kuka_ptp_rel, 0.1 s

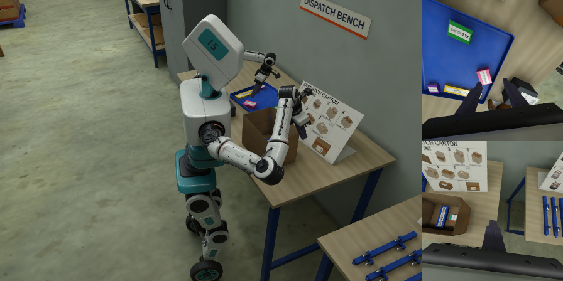R joints 112 61 -70 116 101 -101 44, 431 -246 1201, 41 11 -91, 26 -97 0, 0. L joints 110 66 -112 93 95 -105 -12, 400 449 996, -26 18 -95, -61 -79 2, 62. Torso joints 389. Base. Camera -69 -1260 2074, 8 77 -64, 99 -13 -3

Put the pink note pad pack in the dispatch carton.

R: PTP_REL {A1 -0.08, A2 0.08, A3 -0.02, A4 0.18, A5 -0.05, A6 0.09, A7 0.07}
R: GRIP(1.2)
L: PTP_REL {A1 -1.37, A2 0.71, A3 -0.75, A4 -2.36, A5 -1.39, A6 1.44, A7 -1.42}
L: GRIP(64.8)
SET_torso({t1 1.0})
